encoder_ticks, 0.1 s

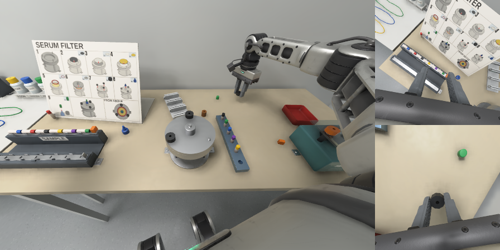R joints 95 55 -100 57 -84 86 -97, 526 -468 51, 0 0 -100, 99 15 0, 26. L joints 116 55 -76 110 -93 99 -123, 461 240 315, 57 2 -82, 5 -100 1, 40. Torso joints 309. Base. Head -22 46. Camera 115 -30 383, 65 -26 -72, -37 -93 0
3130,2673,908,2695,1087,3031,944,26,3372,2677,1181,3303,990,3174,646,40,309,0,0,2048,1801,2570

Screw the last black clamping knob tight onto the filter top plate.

3171,2754,921,2909,1072,3069,840,0,3372,2677,1181,3303,990,3174,646,40,309,0,0,2048,1803,2569
